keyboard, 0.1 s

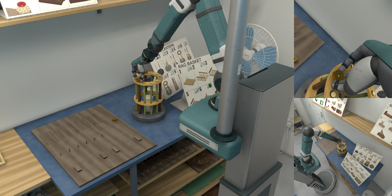R -55 668 1419, 0 100 0, -67 0 74, 13, tips 14 27 124, 16 64 126, 7 45 69. Base. Camera 1764, -1 48 88, 100 2 0

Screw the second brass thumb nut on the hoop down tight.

> z5 thumb -2 0 0 index 2 0 0
